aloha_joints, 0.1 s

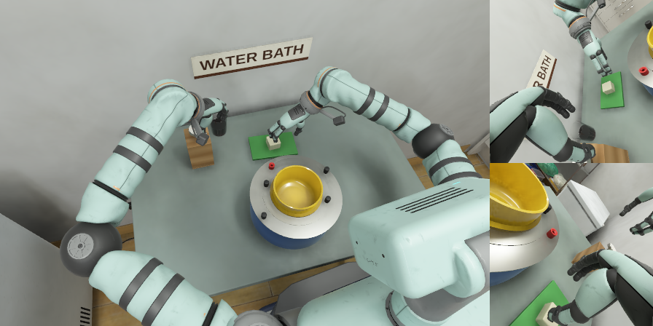R joints 75 41 -43 84 118 -89 -13, 560 -52 133, 8 2 -100, 2 100 2, 53, tips 12 6 105, 18 72 105, 3 73 105. L joints 94 66 -62 92 122 -72 8, 582 151 239, 9 1 -100, -52 85 -4, 53, tips 13 -6 104, 17 -72 105, 3 -72 105. Torso joints 200. Base. Camera 93 252 870, 49 -19 -85, -34 -94 1
[1.634, 1.159, -1.087, 1.612, 2.127, -1.258, 0.133, 0.66, 0.013, -0.006, 0.104, 0.017, -0.072, 0.105, 0.003, -0.072, 0.105, 1.309, 0.711, -0.755, 1.474, 2.052, -1.545, -0.227, 0.66, 0.012, 0.006, 0.105, 0.018, 0.072, 0.105, 0.003, 0.073, 0.105, 0.200, 0.000, 0.000, 0.000]

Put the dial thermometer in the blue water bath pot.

[1.645, 1.092, -1.096, 1.406, 2.142, -1.293, 0.102, 0.67, 0.013, -0.006, 0.104, 0.017, -0.073, 0.105, 0.003, -0.072, 0.105, 1.348, 0.610, -0.759, 1.228, 2.071, -1.571, -0.357, 0.66, 0.012, 0.007, 0.105, 0.017, 0.072, 0.105, 0.003, 0.072, 0.105, 0.200, 0.000, 0.000, 0.000]
